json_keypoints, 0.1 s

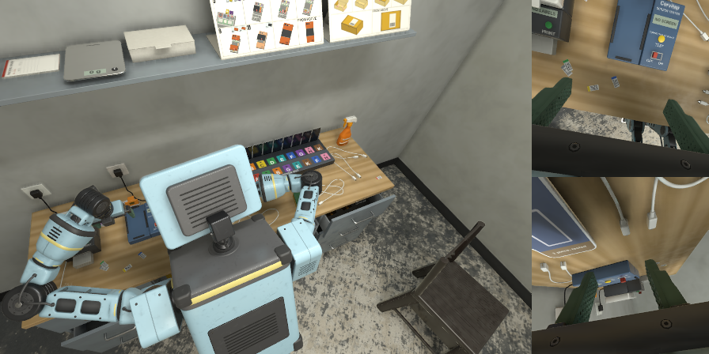R 448 -34 888, 11 75 -65, -99 15 0, 58. L 431 335 1103, 25 0 -97, -1 -100 0, 110. Base. Camera -233 69 2036, 54 -30 -78, -41 -91 6
{"right": {"points": [434.3, -124.2, 965.5, 486.4, -39.7, 887.6, 409.3, -27.9, 887.9]}, "left": {"points": [401.0, 335.5, 1218.9, 430.4, 270.4, 1102.6, 431.2, 400.4, 1102.7]}, "base": [0.0, 0.0, 0.000]}

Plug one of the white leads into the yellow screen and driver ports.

{"right": {"points": [434.4, -124.0, 952.5, 486.6, -39.6, 874.6, 409.5, -27.8, 874.7]}, "left": {"points": [400.7, 335.7, 1218.9, 430.1, 270.6, 1102.6, 430.9, 400.6, 1102.7]}, "base": [-0.2, -0.1, 0.000]}
